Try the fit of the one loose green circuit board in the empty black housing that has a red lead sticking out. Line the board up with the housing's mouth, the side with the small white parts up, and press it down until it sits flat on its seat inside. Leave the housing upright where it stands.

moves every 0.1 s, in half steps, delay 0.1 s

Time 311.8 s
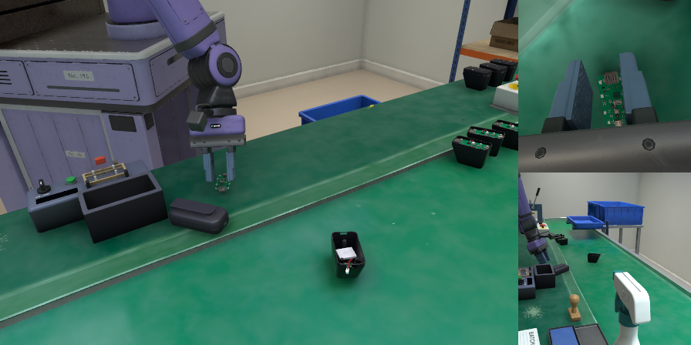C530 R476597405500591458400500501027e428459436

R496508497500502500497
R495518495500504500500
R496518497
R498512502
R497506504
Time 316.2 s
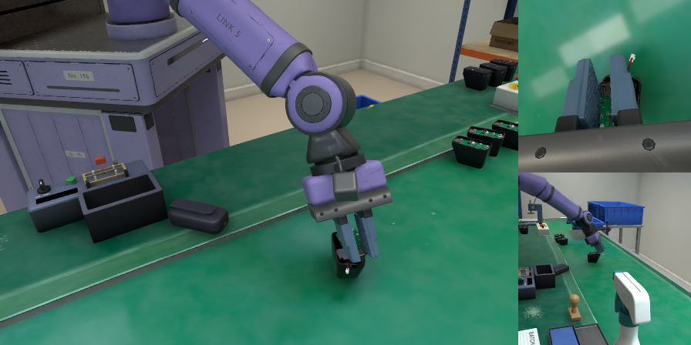C530 R527591346522586455403517484013e449497431

hold
hold
hold
hold
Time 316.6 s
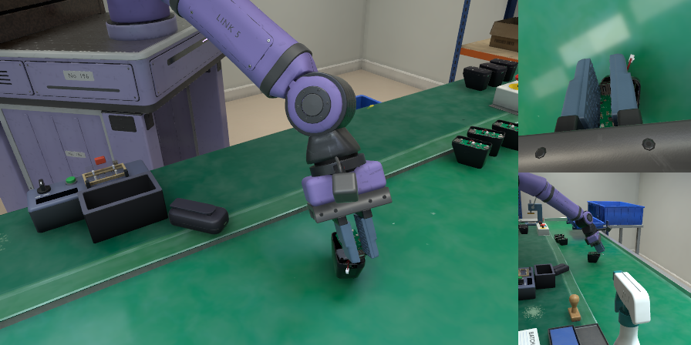C530 R527591346522586455403517484013e449497431

hold
hold
R498500502
R498502502
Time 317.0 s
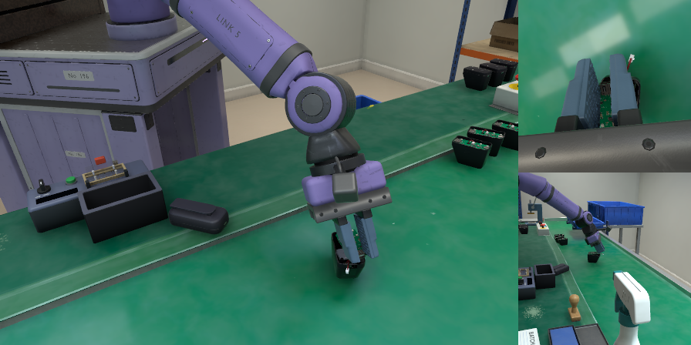C530 R527592346522586455403517484013e449498431

R498502502
R500500502
R500500502
hold
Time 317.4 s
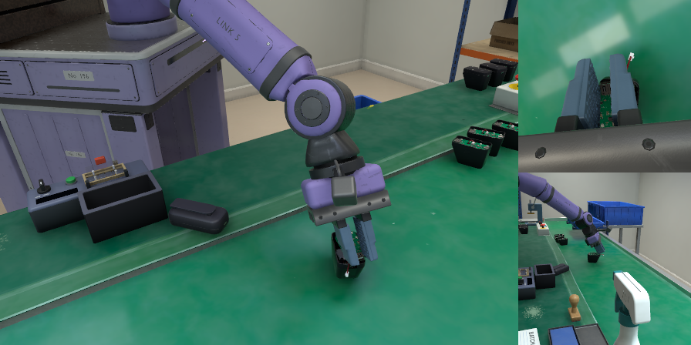C530 R527593346522586455403517484013e449499431

R497498504
hold
hold
hold
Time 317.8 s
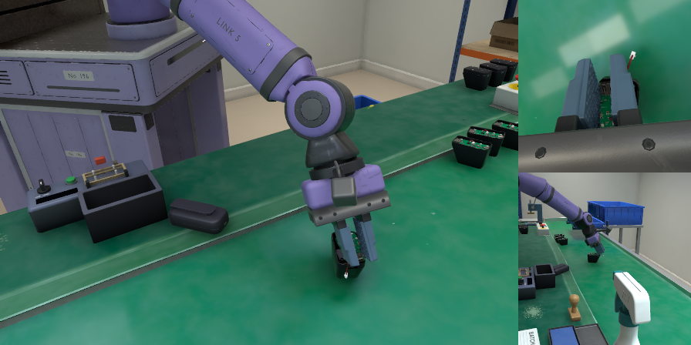C530 R527593346522586455403517484013e449498431

hold
hold
hold
hold
